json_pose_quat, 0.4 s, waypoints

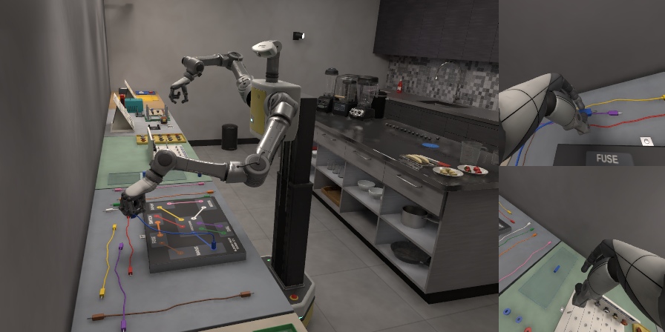R 463 -370 406, -1 7 -100, 100 9 0, 14, tips 16 29 122, 18 72 124, 7 47 80, -11 43 72. L 757 495 149, 7 -6 -100, -93 -37 -4, 0, tips 18 -39 122, 20 -62 124, 7 -48 68, -11 -47 60. Base. Camera 771 1770 759, -31 -90 -32, -95 32 4
{"right": {"position": [0.463, -0.370, 0.406], "rotation": [0.027, -0.674, -0.738, -0.024], "gripper": 0.014, "thumb": [0.016, 0.029, 0.122], "index": [0.018, 0.072, 0.124], "middle": [0.007, 0.047, 0.080], "ring": [-0.011, 0.043, 0.072]}, "left": {"position": [0.757, 0.495, 0.149], "rotation": [0.005, 0.826, -0.562, 0.048], "gripper": 0.000, "thumb": [0.018, -0.039, 0.122], "index": [0.020, -0.062, 0.124], "middle": [0.007, -0.048, 0.068], "ring": [-0.011, -0.047, 0.060]}, "base": [0.000, 0.000, 0.000]}

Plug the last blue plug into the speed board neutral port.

{"right": {"gripper": 0.015, "ring": [-0.011, 0.043, 0.071]}, "left": {"position": [0.696, 0.488, 0.147], "rotation": [-0.101, 0.684, -0.720, -0.060], "thumb": [0.022, -0.070, 0.104], "index": [0.026, -0.032, 0.102]}}
